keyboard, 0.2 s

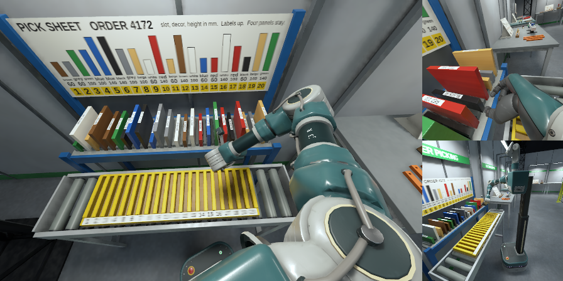R 117 608 450, -3 67 74, 100 -1 6, 13, tips 15 27 124, 15 67 125, 6 44 75, -10 40 66, -21 39 60. Base. Head -26 52. Camera 1578, 0 79 61, 100 0 0

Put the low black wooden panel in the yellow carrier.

> a3 f4 w10
